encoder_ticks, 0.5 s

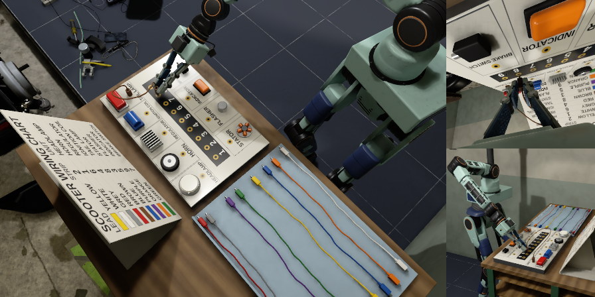R joints 84 70 52 98 -7 6 -68, 587 -346 70, 75 9 -65, -12 99 0, 13. Torso joints 401. Base. Camera 729 269 945, -21 -35 -91, -87 50 1
3000,2842,2639,3162,1970,2111,1277,13,401,0,0,2048

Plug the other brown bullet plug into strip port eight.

2995,2867,2632,3149,1962,2105,1269,0,401,0,0,2048
